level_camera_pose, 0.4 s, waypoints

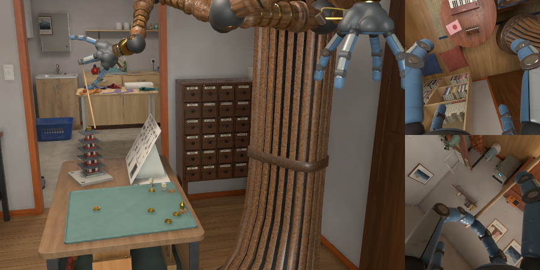R -545 145 1843, -92 31 24, -25 0 -97, 0, tips 0 -9 164, 117 0 177, 0 10 164, -116 0 177. L 392 114 1007, 0 100 0, -72 0 70, 195, tips 0 110 179, 110 0 179, 0 -110 179, -110 0 179. Base. Camera 721, 0 25 97, 100 -1 0
R364536711408531524475500403000t500500500i500500500m500500500r500500500 L598528502500600500428500570195t500500500i500500500m500500500r500500500 B500500500

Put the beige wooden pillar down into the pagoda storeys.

R362534726403518514485501401000t500514487i499500500m500478481
